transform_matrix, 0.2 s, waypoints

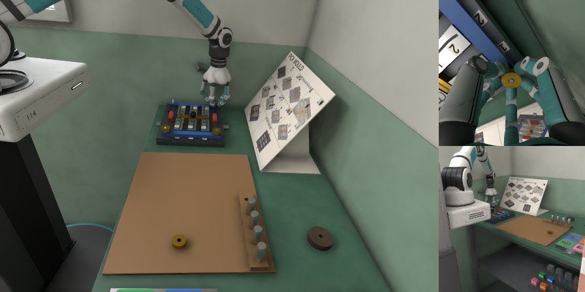R 532 456 56, 0 0 -100, 99 10 0, 25, tips 0 -21 146, 19 -7 146, 12 16 146, -12 16 146, -20 -7 147. Base. Camera 601 -517 502, -3 83 -56, 99 9 8
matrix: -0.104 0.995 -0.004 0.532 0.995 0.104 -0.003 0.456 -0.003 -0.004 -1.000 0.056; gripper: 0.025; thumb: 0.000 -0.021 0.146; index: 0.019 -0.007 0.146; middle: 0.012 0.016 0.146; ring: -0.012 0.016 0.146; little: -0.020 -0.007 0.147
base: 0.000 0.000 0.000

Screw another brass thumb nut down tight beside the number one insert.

matrix: -0.157 0.988 -0.001 0.532 0.988 0.157 0.000 0.456 0.000 -0.001 -1.000 0.058; thumb: 0.000 -0.021 0.145; index: 0.020 -0.007 0.145; middle: 0.012 0.016 0.145; ring: -0.012 0.015 0.144; little: -0.020 -0.007 0.146
